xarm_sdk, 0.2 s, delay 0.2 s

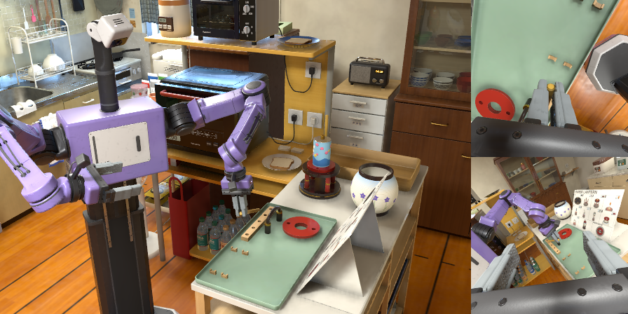R 546 -101 437, -18 97 -15, 96 14 -24, 94. L 429 297 161, 12 8 -99, -71 -69 -14, 11. Base. Camera 1677 -392 1000, -80 43 -41, 48 88 -2
right.set_servo_cartesian([545.7, -101.0, 437.4, -122.1, -73.3, 41.3])
right.set_gripper_position(850)
left.set_servo_cartesian([428.6, 296.6, 161.1, -172.1, -1.4, -45.7])
left.set_gripper_position(97)
base.move(0.0, 0.0, 0.0)

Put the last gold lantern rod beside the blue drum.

right.set_servo_cartesian([545.4, -100.7, 437.5, -122.2, -73.3, 41.2])
left.set_servo_cartesian([390.5, 376.1, 200.0, -170.4, -14.0, -40.7])
left.set_gripper_position(0)
